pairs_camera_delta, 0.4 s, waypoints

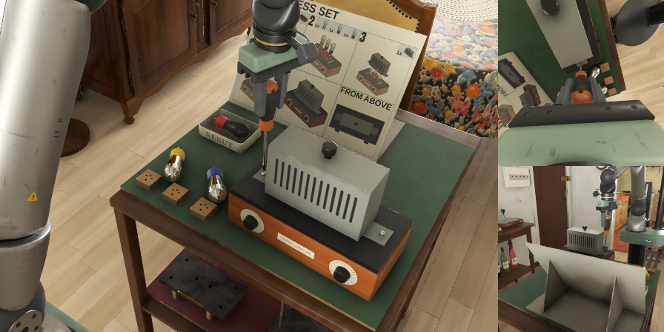R 36 -109 911, -3 75 67, -79 39 -47, 31. Camera 794, 3 -74 -67

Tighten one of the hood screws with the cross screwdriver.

position x=-1 y=+5 z=+5 rotation rx=+1.7 ry=-30.2 rz=-27.5 grip=-10
